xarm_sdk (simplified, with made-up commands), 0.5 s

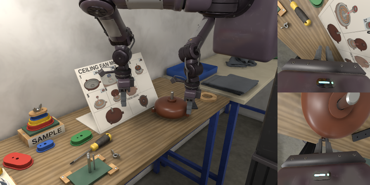R 289 -64 51, 0 0 -100, 43 -90 0, 10. L 453 208 132, 0 -1 -100, 81 -59 1, 13. Base. Camera -215 796 577, 64 -65 -41, -71 -70 1
right.set_servo_cartesian([288.7, -63.7, 50.6, 179.9, 0.1, 25.6])
right.set_gripper_position(79)
left.set_servo_cartesian([453.4, 208.4, 131.7, 179.7, 0.2, 54.0])
left.set_gripper_position(101)
base.move(0.0, 0.0, 0.0)

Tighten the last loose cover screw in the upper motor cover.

right.set_servo_cartesian([288.1, -59.4, 50.0, 180.1, 0.0, -21.2])
right.set_gripper_position(175)
left.set_servo_cartesian([453.2, 208.1, 132.0, 179.6, 0.2, 54.0])
base.move(0.1, -0.1, 0.0)
